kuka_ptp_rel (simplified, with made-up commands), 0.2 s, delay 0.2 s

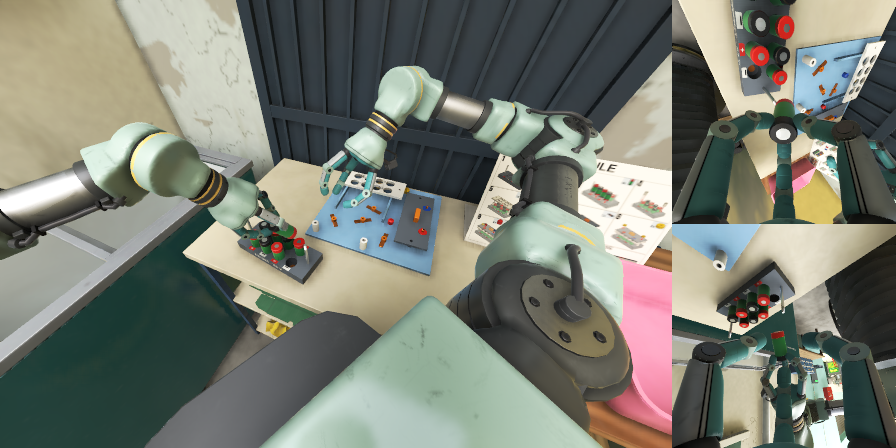R joints 95 78 -82 113 -83 90 52, 404 -293 1065, 8 61 -79, -74 56 37, 47, tips 0 -32 146, 27 16 147, -27 16 146. L joints 94 11 -86 100 -105 74 35, 438 -146 1029, 0 -52 -85, 83 -48 29, 26, tips 0 20 146, 18 -10 146, -18 -10 146. Torso joints 358. Base. Head -37 47. Camera 89 -51 1392, 54 -41 -73, -60 -80 0

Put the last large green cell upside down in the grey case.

R: PTP_REL {A1 3.45, A2 -2.65, A3 -1.91, A4 1.34, A5 -7.33, A6 7.44, A7 2.09}
R: GRIP(47.5)
L: PTP_REL {A1 3.38, A2 -6.37, A3 -3.98, A4 -7.54, A5 1.61, A6 6.30, A7 -4.69}
L: GRIP(10.5)
